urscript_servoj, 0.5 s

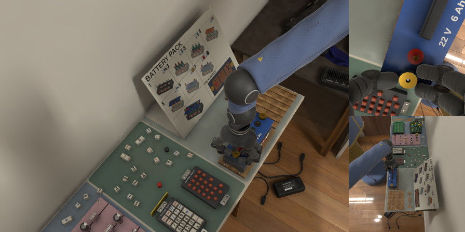R joints 99 44 -117 127 -70 -7 -41, 574 -210 86, 0 0 -100, -85 -53 0, 24, tips 0 -24 159, 15 23 160, -15 22 160. Torso joints 762. Base. Camera 263 183 1092, 47 -28 -83, -62 -78 -9
servoj([1.7324, 0.7609, -2.0413, 2.2185, -1.2134, -0.1202, -0.7171])
rq_move(215)
set_thumb([0.000, -0.024, 0.159])
set_index([0.015, 0.023, 0.160])
set_middle([-0.015, 0.022, 0.160])
set_torso([0.762])
set_base([0.000, 0.000, 0.0000])

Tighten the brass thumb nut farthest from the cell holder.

servoj([1.7324, 0.7610, -2.0414, 2.2185, -1.2134, -0.1203, -0.7158])
rq_move(227)
set_thumb([0.000, -0.023, 0.159])
set_index([0.015, 0.019, 0.160])
set_middle([-0.015, 0.013, 0.160])
